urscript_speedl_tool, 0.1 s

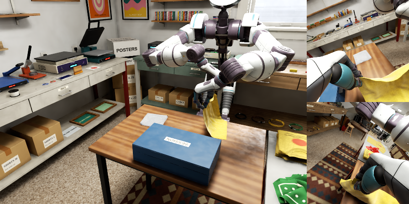R 354 468 1173, 2 100 3, 87 0 -49, 0, tips 20 49 154, 28 64 155, 6 62 155. L 250 470 972, 7 98 20, 94 0 -34, 0, tips 22 -52 154, 33 -66 156, 6 -60 154. Base. Camera 1456, -1 42 91, 100 2 0

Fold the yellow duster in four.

speedl(in_tool([-0.002, -0.073, 0.069, 0.00, 0.00, 0.00]), a=5) # right
rq_move(255) # right
set_thumb([0.000, 0.000, 0.000]) # right
set_index([0.000, 0.000, 0.000]) # right
set_middle([0.000, 0.000, 0.000]) # right
speedl(in_tool([-0.008, -0.067, 0.066, 0.00, 0.00, 0.00]), a=5) # left
rq_move(255) # left
set_thumb([0.000, 0.000, 0.000]) # left
set_index([0.000, 0.000, 0.000]) # left
set_middle([0.000, 0.000, 0.000]) # left
set_base([0.000, 0.000, 0.00])
